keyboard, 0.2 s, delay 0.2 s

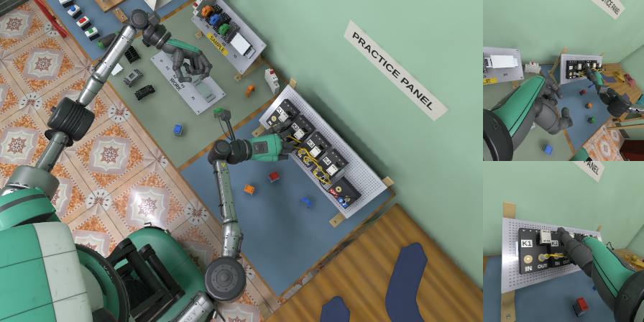R 113 996 385, 43 82 36, 89 -44 -6, 0, tips 65 96 80, 22 54 80, 6 54 84, -12 51 79, -29 49 69. L -132 883 520, 23 48 -85, -90 -23 -38, 12, tips 18 -28 106, 18 -66 108, 6 -44 74, -10 -40 66, -22 -39 60. Base. Camera 1125, 0 95 30, 100 0 0

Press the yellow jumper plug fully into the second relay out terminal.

R> d2 s1 middle 1 1 -1 L> d4 f2 w3
